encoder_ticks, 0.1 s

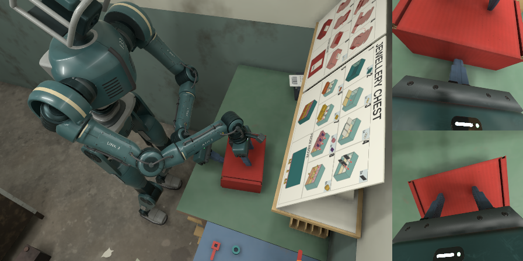R joints 55 1 -60 62 33 -80 42, 581 8 90, 33 4 -94, 13 -99 0, 66. L joints 36 8 -81 86 -10 -85 89, 468 -9 24, 73 13 -67, 16 -99 -2, 0. Torso joints 452. Base. Camera 677 -552 1041, -29 52 -81, 93 35 -11
2670,2061,1363,2752,2422,1133,2529,66,2463,2136,1121,3030,1929,1085,3063,0,452,0,0,2048

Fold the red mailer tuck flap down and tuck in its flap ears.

2663,2053,1355,2726,2418,1147,2526,66,2476,2134,1134,3003,1942,1109,3054,0,451,0,0,2048
